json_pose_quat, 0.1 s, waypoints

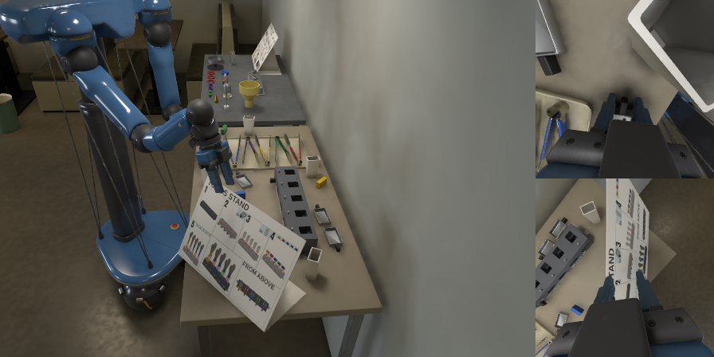R 722 -359 322, 36 -9 -93, -16 -99 3, 40. L 411 62 17, 1 0 -100, -80 -60 -1, 33. Base. Camera 1180 -1136 992, -31 75 -58, 91 41 4
{"right": {"position": [0.722, -0.359, 0.322], "rotation": [0.031, 0.979, -0.074, 0.186], "gripper": 0.040}, "left": {"position": [0.411, 0.062, 0.017], "rotation": [0.003, -0.893, 0.449, -0.003], "gripper": 0.033}, "base": [0.000, 0.000, 0.000]}

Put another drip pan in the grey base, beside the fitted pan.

{"right": {"rotation": [0.032, 0.979, -0.074, 0.186]}, "left": {"position": [0.411, 0.063, 0.017], "rotation": [0.001, -0.894, 0.449, -0.003], "gripper": 0.000}}
